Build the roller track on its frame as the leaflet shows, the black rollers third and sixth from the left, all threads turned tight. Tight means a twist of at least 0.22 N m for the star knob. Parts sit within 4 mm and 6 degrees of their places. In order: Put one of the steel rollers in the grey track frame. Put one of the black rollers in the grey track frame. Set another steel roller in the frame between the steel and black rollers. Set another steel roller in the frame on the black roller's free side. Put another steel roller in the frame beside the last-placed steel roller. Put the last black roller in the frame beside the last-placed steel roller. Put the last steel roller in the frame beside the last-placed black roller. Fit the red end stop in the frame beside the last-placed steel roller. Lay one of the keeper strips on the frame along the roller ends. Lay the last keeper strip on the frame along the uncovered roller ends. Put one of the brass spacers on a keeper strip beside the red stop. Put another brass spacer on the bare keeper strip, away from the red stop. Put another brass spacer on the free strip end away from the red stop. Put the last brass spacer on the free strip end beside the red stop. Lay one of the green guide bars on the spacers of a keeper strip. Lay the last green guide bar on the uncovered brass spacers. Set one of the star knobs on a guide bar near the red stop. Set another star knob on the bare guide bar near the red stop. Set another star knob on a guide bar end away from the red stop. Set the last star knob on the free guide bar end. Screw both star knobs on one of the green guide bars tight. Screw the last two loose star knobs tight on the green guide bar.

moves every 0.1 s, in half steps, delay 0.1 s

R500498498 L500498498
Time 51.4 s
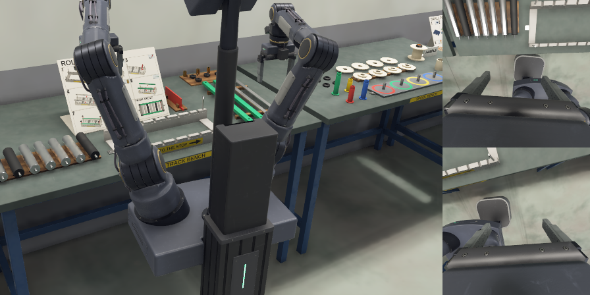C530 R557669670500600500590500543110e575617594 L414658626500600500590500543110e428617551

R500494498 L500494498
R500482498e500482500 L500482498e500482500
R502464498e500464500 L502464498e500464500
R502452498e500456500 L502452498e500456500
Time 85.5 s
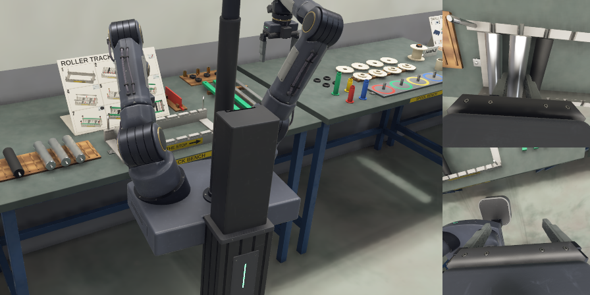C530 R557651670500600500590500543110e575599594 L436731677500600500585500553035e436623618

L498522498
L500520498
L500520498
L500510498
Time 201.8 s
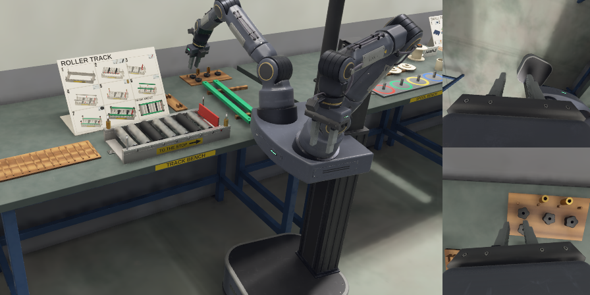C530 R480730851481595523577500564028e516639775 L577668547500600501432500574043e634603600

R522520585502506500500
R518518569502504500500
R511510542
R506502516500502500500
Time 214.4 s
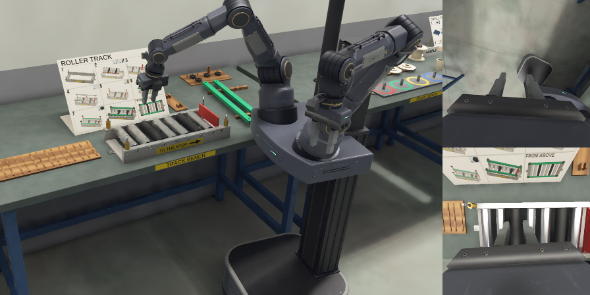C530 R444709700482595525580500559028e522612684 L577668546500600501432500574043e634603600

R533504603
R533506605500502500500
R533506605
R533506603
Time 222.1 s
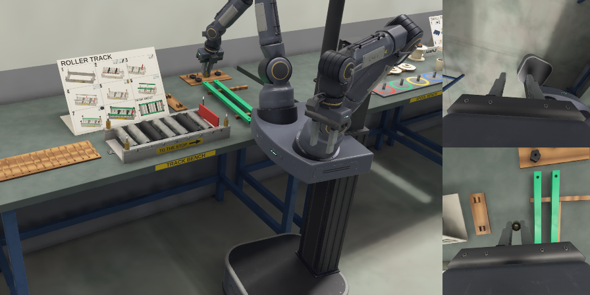C530 R495713786485595527587500549017e546599741 L577668547500600500432500574043e634603600

R499488392500500500500
R499488396500498500500
R495488392500496500500
R495490394500494500500
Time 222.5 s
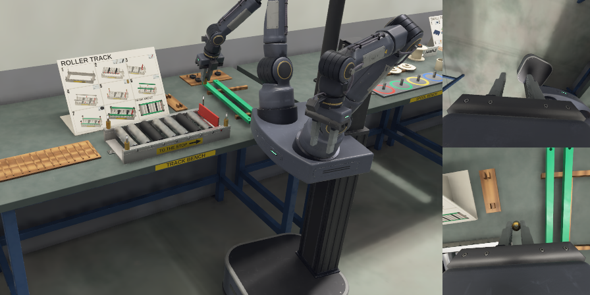C530 R495711762485595527587500550017e558599747 L577668547500600500432500574043e634603600

R496492414
R498494436498496500500
R499498468
R500500490
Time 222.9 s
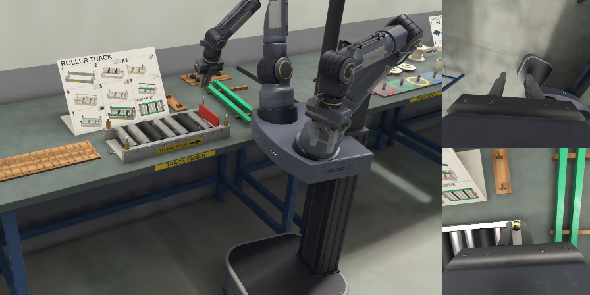C530 R494709743483595527585500553017e557599746 L577668546500600500432500574043e634603600

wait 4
R502500502
hold
hold
hold
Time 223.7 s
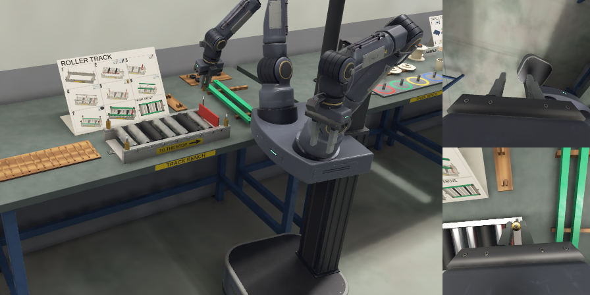C530 R494710742483595526585500553017e556599746 L577668547500600500432500574043e634603600

R502514502
R502530504
R500530502
R500522500
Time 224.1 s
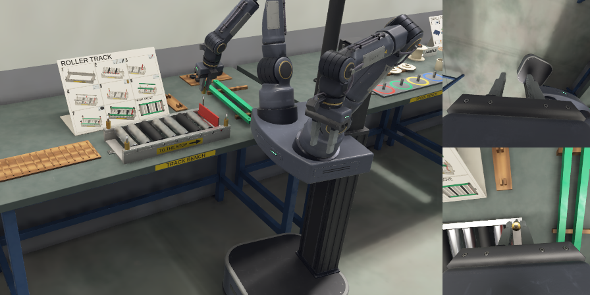C530 R494714742484595526585500553017e551598742 L577668547500600500432500574043e634603600

R502516500
R502514502
R502508502
hold
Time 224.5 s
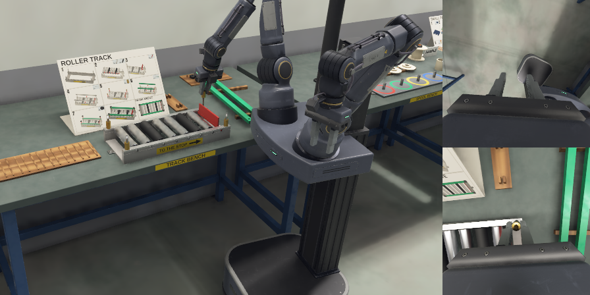C530 R494718742483595526585500553017e548598740 L577668546500600500432500574043e634603600

hold
R500528500
R500554500
R500554500
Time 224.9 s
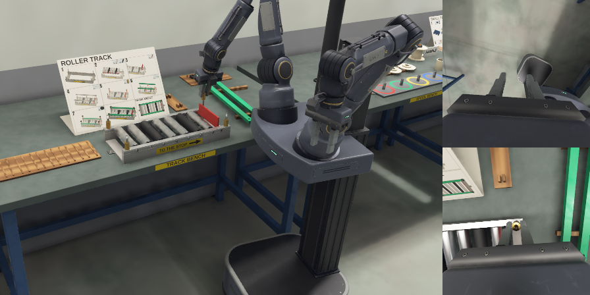C530 R494722742483595526585500553017e544598737 L577668547500600500432500574043e634603600

R502536500
R502524502
R502514502
hold
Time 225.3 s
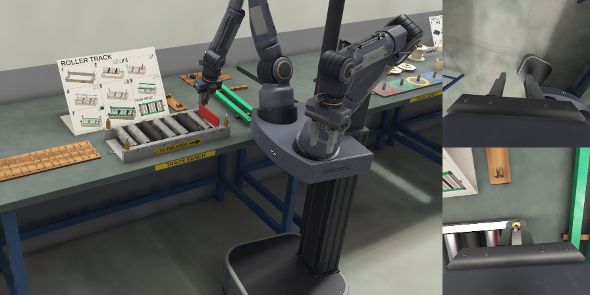C530 R494730742483595526585500553017e531600727 L577668546500600500432500574043e634603600

hold
R502500502500500500510
R502500502500500500506
hold
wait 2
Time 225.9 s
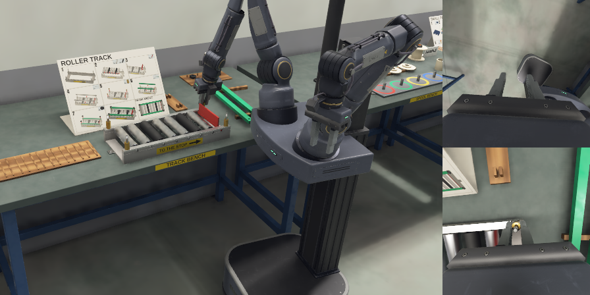C530 R494730742483595526585500553017e530600727 L577668546500600501432500574043e634603600

hold
R500494500
R500470500
R500444502500500500517
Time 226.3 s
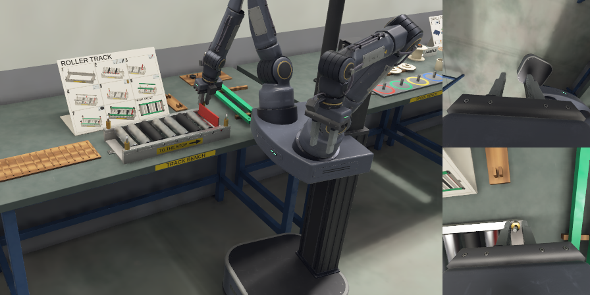C530 R494729742484595526585500553023e534599730 L577668546500600501432500574043e634603600

R508424512
R517418527496502498500
R535438551492504496500
R552468576490506494500
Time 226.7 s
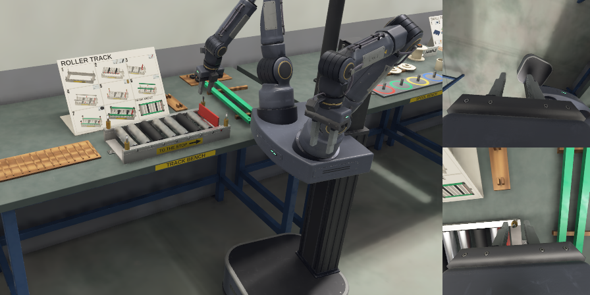C530 R496715745484595525585501553039e553598744 L577668546500600501432500574043e634603600

R563492588490506492500
R568508586488506492500e571520528
R570522580488504494500e557520522
R572532574488504494500e542516517
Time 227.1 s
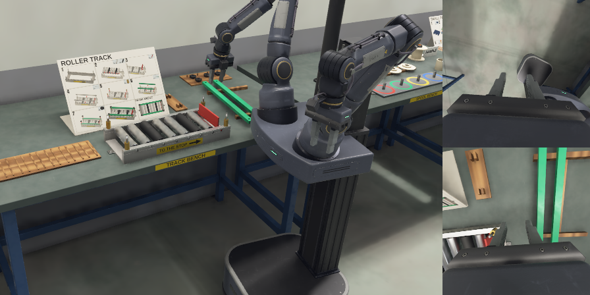C530 R510712764490598516587501549040e577604755 L577668547500600501432500574043e634603600

R572542572488504492500e523516519
R566552568488502492500e509520528
R560564564488502492500e503532548
R552570558490502494500e506544562
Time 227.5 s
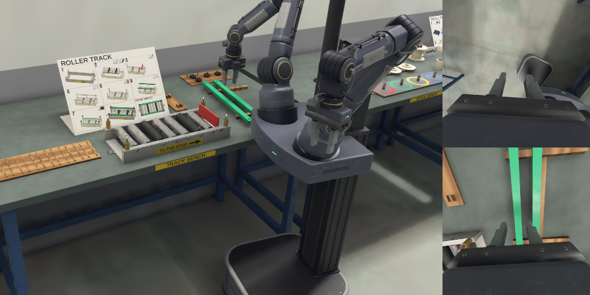C530 R526723779496600506588501547040e581609763 L577668547500600501432500574043e634603600

R541564545492502494500
R529548533494502496500
R514524516
R504506504500500498500
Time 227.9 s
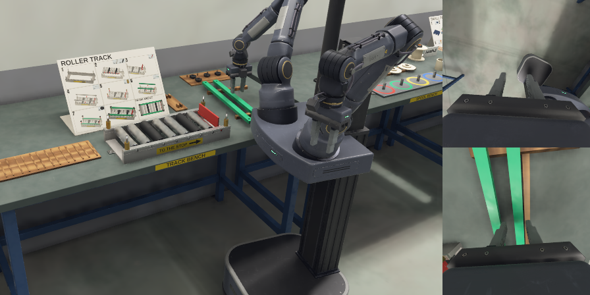C530 R534735788499600499589501546040e583618772 L577668547500600500432500574043e634603600

hold
hold
hold
R500500500
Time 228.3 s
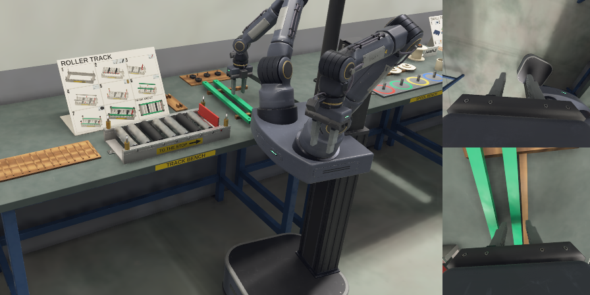C530 R534735788500600500589500546040e583618772 L577668547500600500432500574043e634603600

R500510500
R498528500
R498538500
R498536500
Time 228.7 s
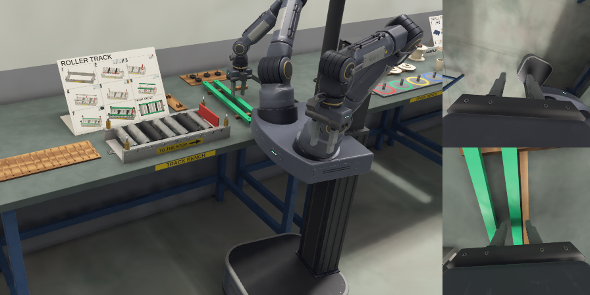C530 R534740788500600500589500546040e581621776 L577668547500600500432500574043e634603600

R500526500500502500500
hold
hold
hold
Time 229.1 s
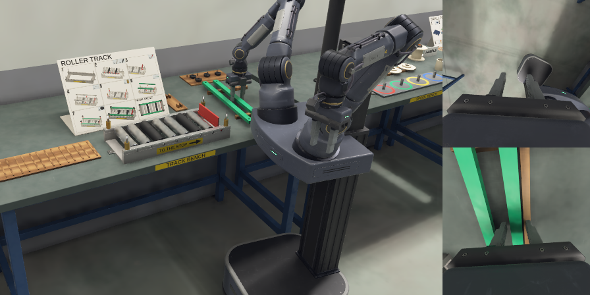C530 R533744788500600500589500545040e580623779 L577668547500600500432500574043e634603600

R500500500500500500474
R500500500
hold
hold
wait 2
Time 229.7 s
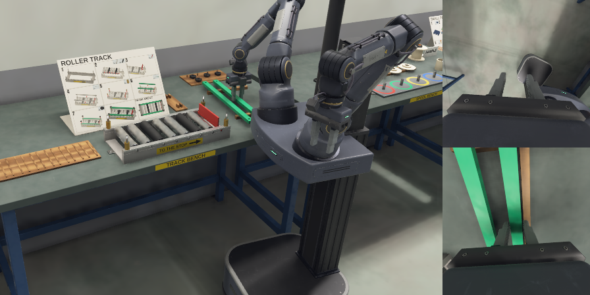C530 R533744788500600500589500545024e580623779 L577668547500600500432500574043e634603600

hold
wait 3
R496474502500496500500
R492446504500490500500
R484422508500482500500
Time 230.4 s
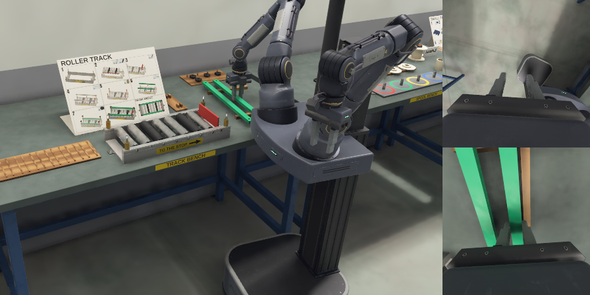C530 R533740789500600500588500548023e581620775 L577668547500600500432500574043e634603600

R474408513500474500500
R468404513500468500500e521476465
R468406507500466500500e523486473
R470416493500466500500e519488477
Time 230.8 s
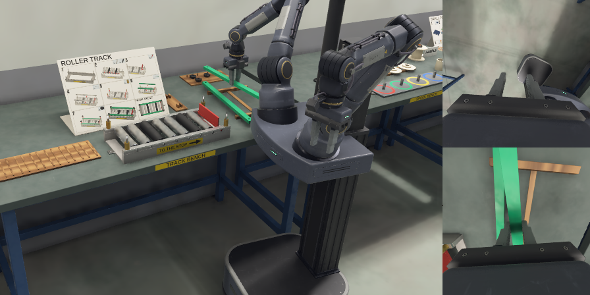C530 R527720791500600500576500565023e585614767 L577668547500600500432500574043e634603600

R471422477500464500500e517488480
R475436457500466500500e516492484
R476446441500466500500
R478458427500464500500
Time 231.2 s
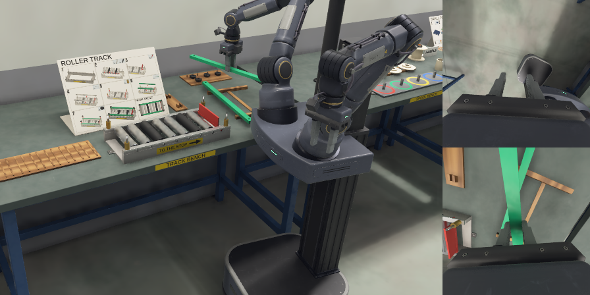C530 R521704784500600500557500582023e589612763 L577668547500600500432500574043e634603600

R480466417500466500500
R477474409498466500500
R473480405498466500500e488504512
R461490407498464500500
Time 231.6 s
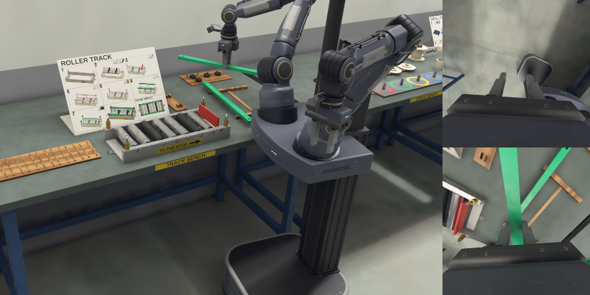C530 R516698766500600500533500594023e589612763 L577668547500600500432500574043e634603600

R451498413498464500500
R438506416498466502500
R432512424500468502500
R424516430500468500500
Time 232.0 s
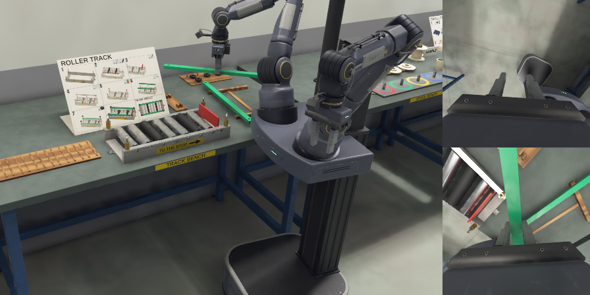C530 R505698747500600500507500600023e572606760 L577668547500600500432500574043e634603600

R418520436500470500500
R418524444498472502500
R415526450498472502500
R413528455500474502500
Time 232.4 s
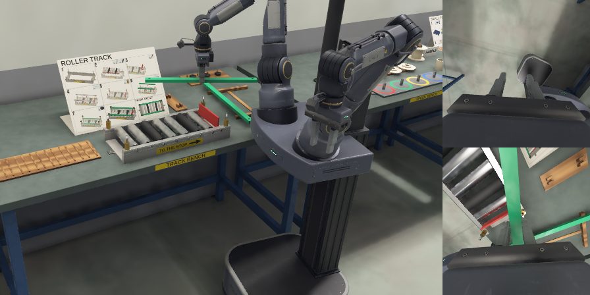C530 R487703733501600500483501599023e546597735 L577668547500600500432500574043e634603600

R409530457500474502500
R411530457500474502500
R411532457500474502500
R413532457500476502500
